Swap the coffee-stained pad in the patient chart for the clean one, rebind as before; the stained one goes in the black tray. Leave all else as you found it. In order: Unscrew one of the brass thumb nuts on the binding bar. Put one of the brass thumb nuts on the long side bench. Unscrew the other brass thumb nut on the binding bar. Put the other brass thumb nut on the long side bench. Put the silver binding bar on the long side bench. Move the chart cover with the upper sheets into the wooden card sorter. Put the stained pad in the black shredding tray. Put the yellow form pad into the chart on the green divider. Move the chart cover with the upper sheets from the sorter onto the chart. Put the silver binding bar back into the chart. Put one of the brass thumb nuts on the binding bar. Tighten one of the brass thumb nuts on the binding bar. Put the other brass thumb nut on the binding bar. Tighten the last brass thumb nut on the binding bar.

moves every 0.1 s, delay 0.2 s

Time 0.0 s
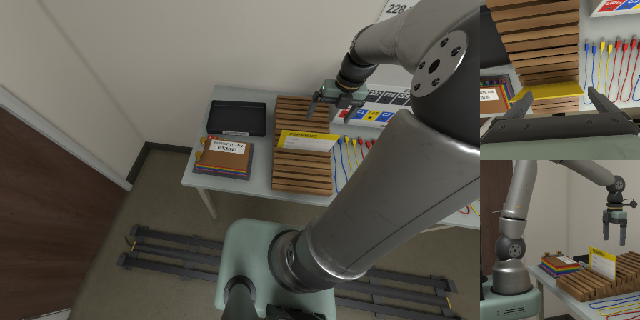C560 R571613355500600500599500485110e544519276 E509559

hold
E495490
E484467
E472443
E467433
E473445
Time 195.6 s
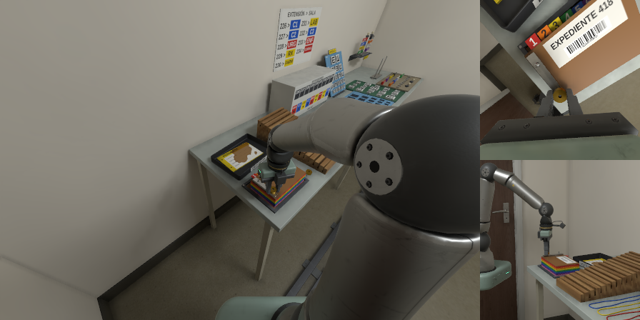C542 R528631352501600501600499510025e535524275 E500542

R500499500500554501500
R500499500501554501500
R500499500501554501500
R500499500501554501500
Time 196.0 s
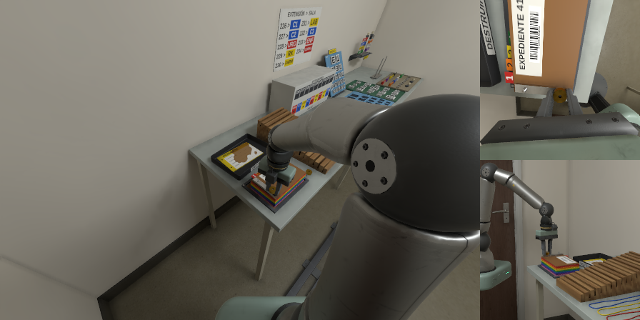C542 R528631352501600500581499441025e534524275 E500542

R500499500501555501500
R500499500501555501500
R500499500501554500500
R500499500500553500500
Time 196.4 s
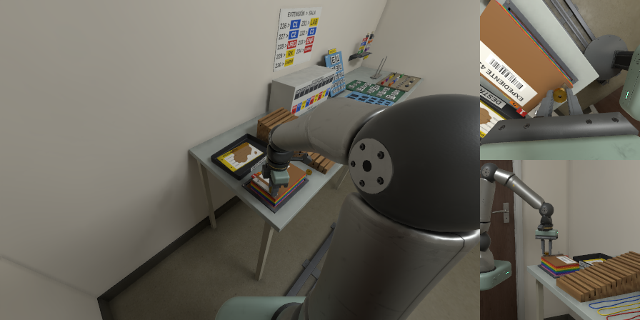C542 R528631352500600500511500401025e534524275 E500542

R500499500500549500500
R500499500500542500500
R500499500500527500500
R500499500500513500517
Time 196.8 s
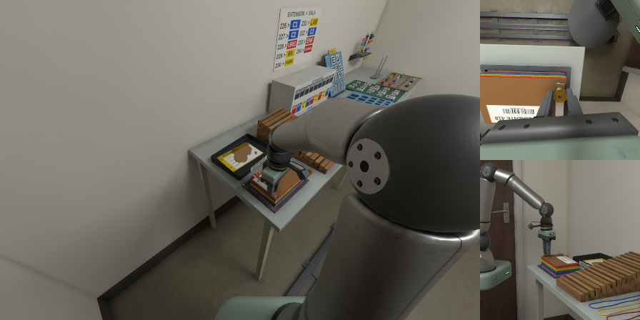C542 R528631352500600500434500425025e533524275 E500542

R500499500500506500500
hold
hold
R500500500500498500500
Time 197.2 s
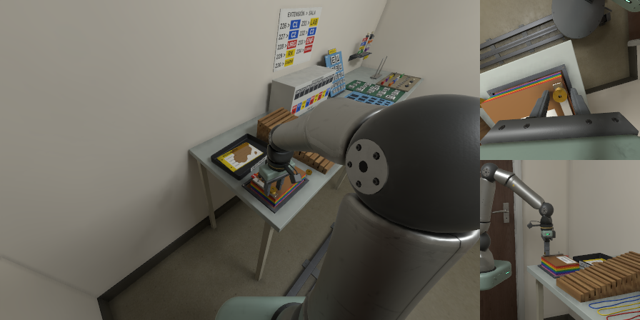C542 R528631352500600500412500453042e533524275 E500542

R500500500500492500500
R500500500500483500500
R500500500500469500500
R500500500500456500500
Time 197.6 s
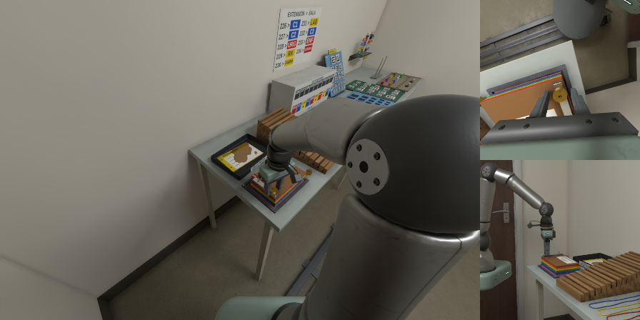C542 R528631352500600500413500451042e533524275 E500542

R500500500500449500500
R500500500500447500500
R500500500500446500500
R500500500501446500500
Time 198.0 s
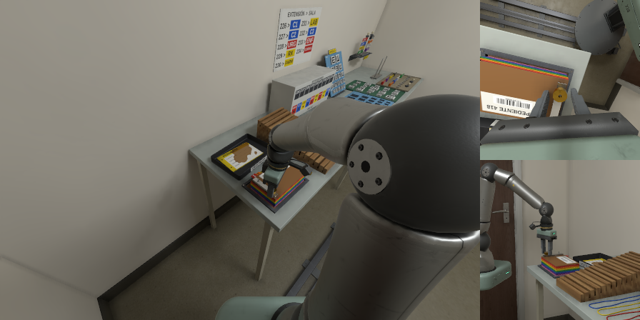C542 R528631352500600500460500408042e534524275 E500542

R500500500500446500500
R500500499500446499500
R500501500500446500500
R500500500500446500500
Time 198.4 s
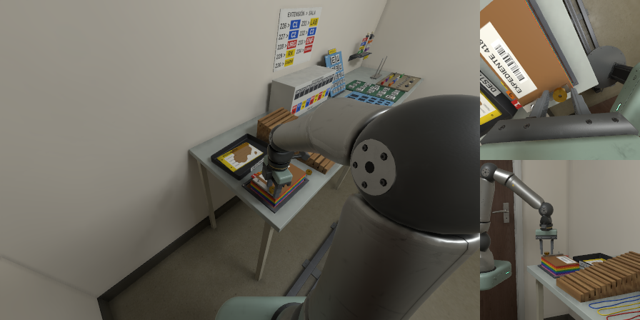C542 R528630352500600500541501409042e534524275 E500542

R500500500500446500500
R500500500500446500500
R500500500500446499500
R500500500500446499500
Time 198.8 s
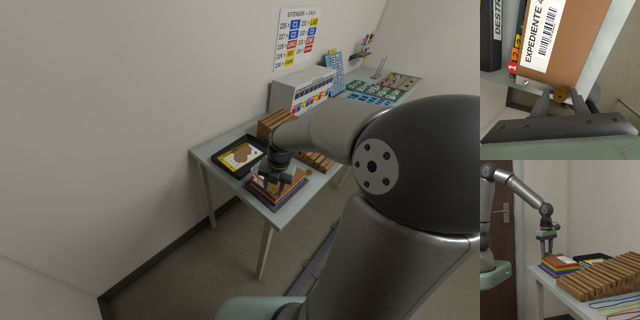C542 R528631352500600501591501459042e535524275 E500542

R500500500500446500500
R500500500500446500500
R500500500500446500500
R500500500500446500500
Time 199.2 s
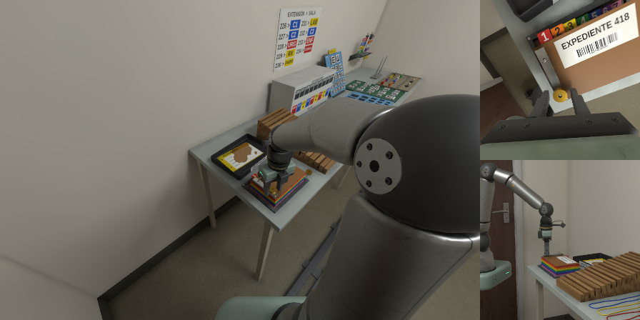C542 R528631352500600500587500550042e535524275 E500542

R501500500501446499500
R500500500501446499500
R500500500500446500500
R500500500500446500500
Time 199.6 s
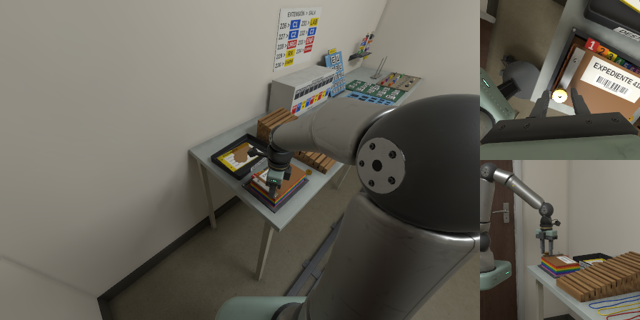C542 R528631352500600500532500595042e536524275 E500542

R500500500500446500500
R500500500500446499500
R500500500500451499500
R500500500500459500500
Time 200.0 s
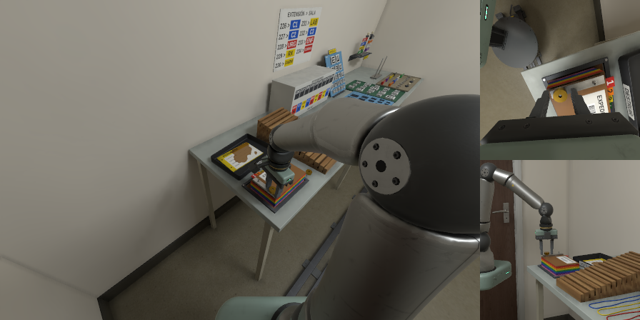C542 R528631352500600501442499582042e536524275 E500542

R500500500500473500500
R500501500500486500500
hold
R500500500500499500500
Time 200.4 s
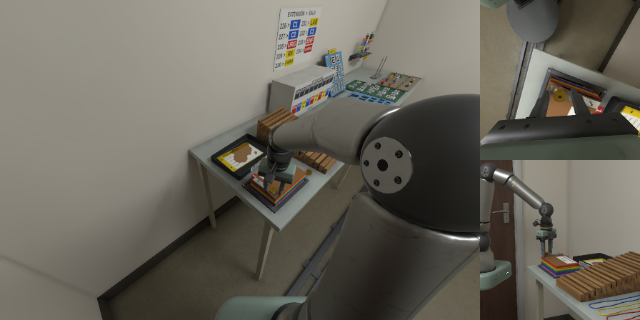C542 R528631352500600500406500534042e536524275 E500542

hold
R500500500
R500500500500500500460
R500500500500500500460
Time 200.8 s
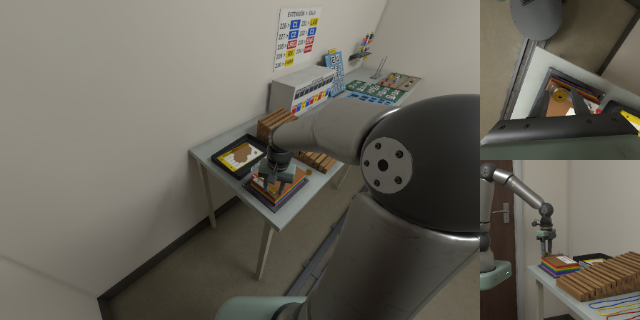C542 R528631352500600500404500529042e537524275 E500542

R500500500500500500473
hold
R500500500500502500500
R500500500500508500500
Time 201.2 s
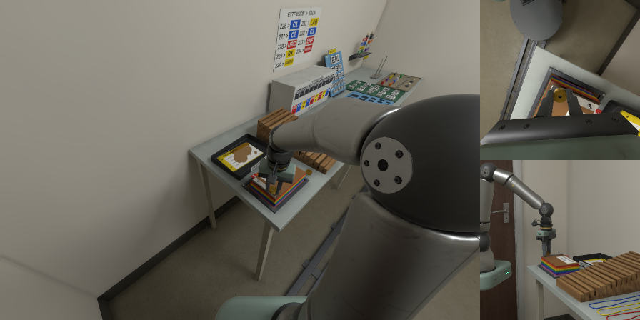C542 R528631352500600500404500529025e537524275 E500542

R500500500500517500500
R500500500500531500500
R500500500500544501500
R500500500500550501500
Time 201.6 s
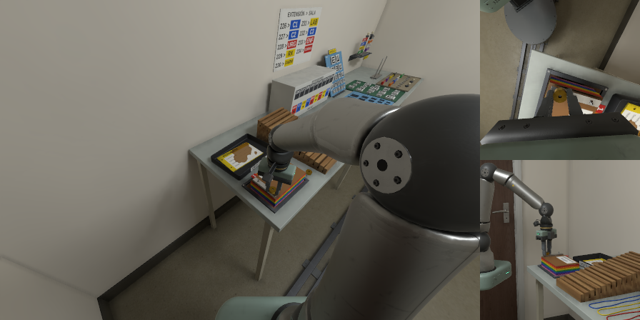C542 R528631352500600500412500547025e536524275 E500542

R500500500500553500500
R500500500500554500500
R500500500500554501500
R500500500500554501500
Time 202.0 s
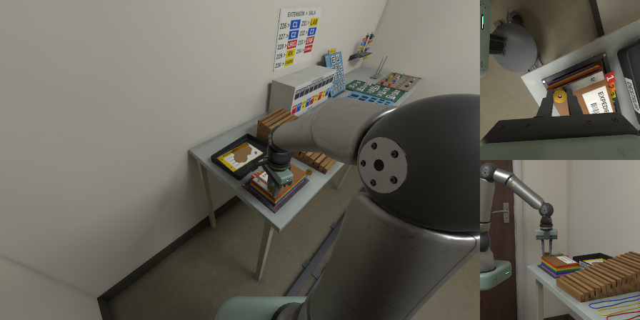C542 R528631352500600500461500592025e536524275 E500542

R500500500500554500500
R500500500500554500500
R500500500500554500500
R500500500500554500500
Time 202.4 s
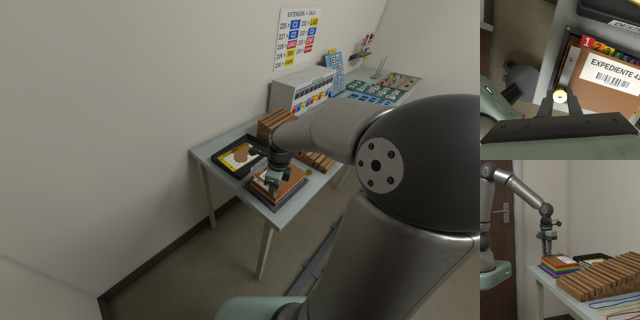C542 R528631352500600500542500591025e535524275 E500542

R500500500500554501500
R500500500500554501500
R500500500500554501500
R500500500500554501500
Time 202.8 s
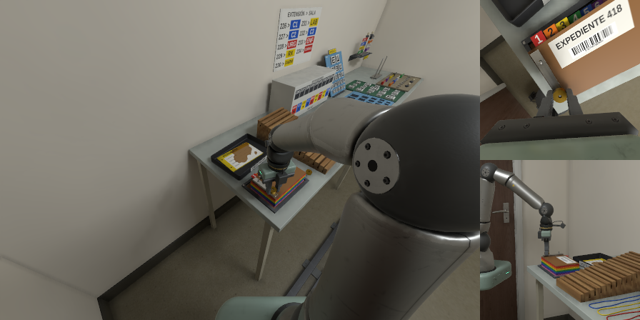C542 R528631352500600500595500530025e535524275 E500542

R500500500500555501500
R500500500500555501500
R500500500501554501500
R500500500501554501500
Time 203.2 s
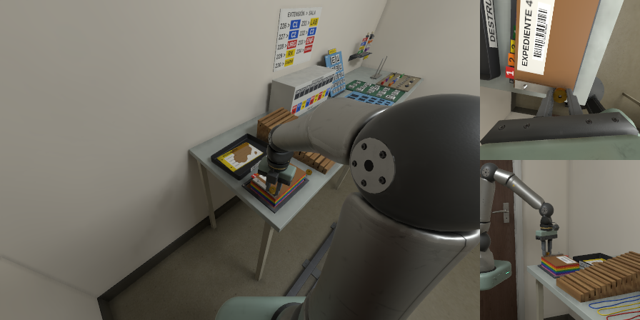C542 R528631352500600500580500441025e534524275 E500542

R500500500501554501500
R500499500501554501500
R500499500500554500500
R500499500500554500500
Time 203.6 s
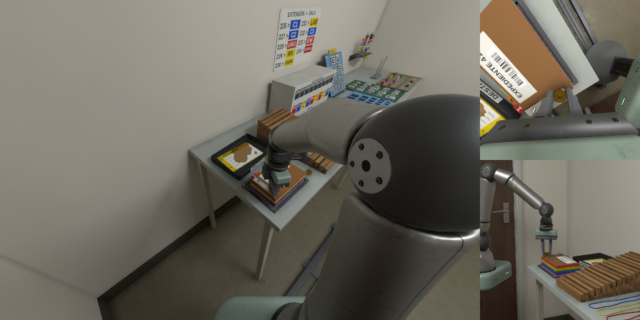C542 R528631352500600500521500402025e534524275 E500542

R500499500500553500500
R500499500500549500500
R500499500500542500500
R500499500500528500500
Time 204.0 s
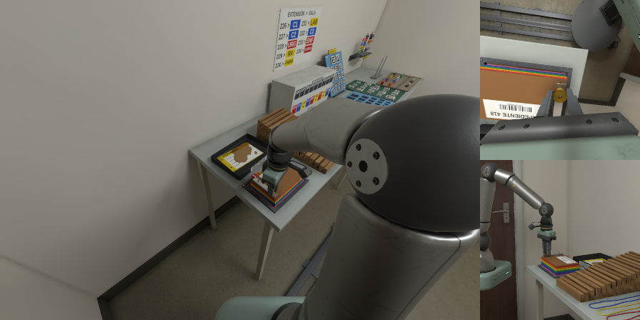C542 R528631352500600500435500424025e533524275 E500542

R500499500500514500517
hold
R500500500500501500500
hold
